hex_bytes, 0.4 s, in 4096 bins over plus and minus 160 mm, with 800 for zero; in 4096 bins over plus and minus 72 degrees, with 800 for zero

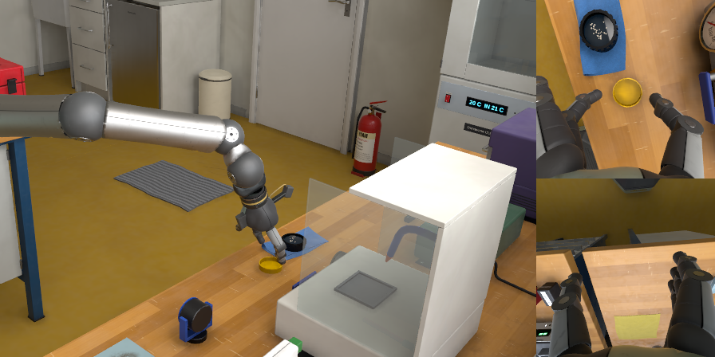R -521 666 734, 0 100 0, 64 0 77, 126, tips 0 -75 145, 23 74 147, 0 74 147, -23 74 147. L 49 748 1263, 28 93 24, 53 6 -85, 70, tips 0 45 145, 23 -102 129, 0 -42 147, -23 -103 129. Camera 802, 2 41 91, 100 -6 0

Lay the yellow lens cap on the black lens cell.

8008028008008008000008008008008008008008008008008008008007F180F85580080080072D800800800800800800800800800800800800
